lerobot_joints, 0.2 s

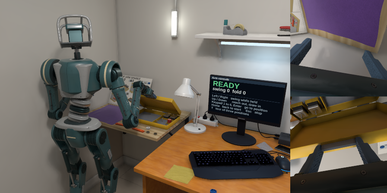R joints -10 21 13 137 8 -78 20, 426 -364 218, 76 -23 -60, 29 96 0, 70. L joints -2 4 -4 129 7 -92 69, 428 196 146, 56 -11 -82, -71 45 -54, 110. Torso joints 468. Base. Camera -1352 -874 813, 91 28 -31, 29 -96 -2
{"right_j1.pos": -10.0, "right_j2.pos": 20.9, "right_j3.pos": 12.6, "right_j4.pos": 136.7, "right_j5.pos": 8.3, "right_j6.pos": -78.0, "right_j7.pos": 20.3, "right_grip.pos": 64, "left_j1.pos": -1.5, "left_j2.pos": 3.8, "left_j3.pos": -3.9, "left_j4.pos": 128.7, "left_j5.pos": 7.4, "left_j6.pos": -92.4, "left_j7.pos": 69.0, "left_grip.pos": 100, "t1.pos": 468.5, "forward.pos": 0.0, "left.pos": 0.0, "turn_left.pos": 0.0}

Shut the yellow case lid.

{"right_j1.pos": -20.1, "right_j2.pos": 17.1, "right_j3.pos": 11.8, "right_j4.pos": 138.4, "right_j5.pos": 4.5, "right_j6.pos": -69.8, "right_j7.pos": 20.5, "right_grip.pos": 59, "left_j1.pos": -1.6, "left_j2.pos": 3.9, "left_j3.pos": -3.8, "left_j4.pos": 128.7, "left_j5.pos": 7.5, "left_j6.pos": -92.3, "left_j7.pos": 68.9, "left_grip.pos": 100, "t1.pos": 468.6, "forward.pos": -0.1, "left.pos": 0.0, "turn_left.pos": 0.0}
